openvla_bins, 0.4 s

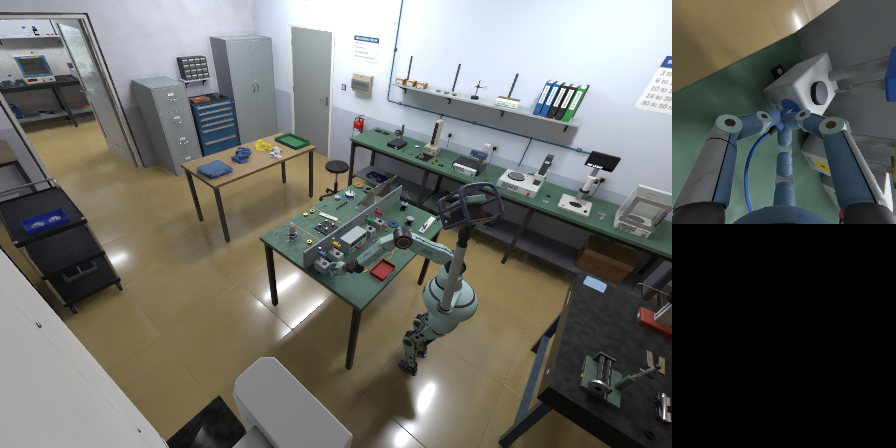R -33 316 2046, -64 19 75, 30 -83 47, 7, tips 0 -14 145, 6 4 142, -12 8 145. Base. Camera 1551, 5 -79 -61

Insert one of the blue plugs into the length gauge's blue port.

125 126 130 128 128 128 0 128 132 126 124 125 125 133 124 125 128 128 128
